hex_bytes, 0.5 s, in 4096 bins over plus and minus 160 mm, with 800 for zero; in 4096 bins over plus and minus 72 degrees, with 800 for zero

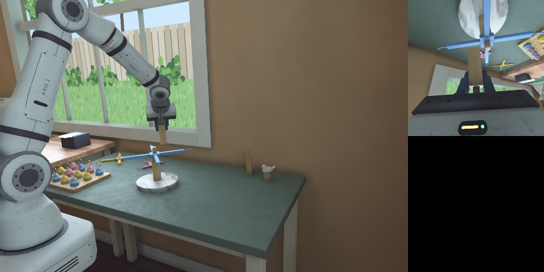R -186 239 1149, -13 76 64, -98 0 -20, 26. Camera 487, -1 24 97, 100 5 0

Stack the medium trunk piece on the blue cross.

7BD99A8827D28187C1D54
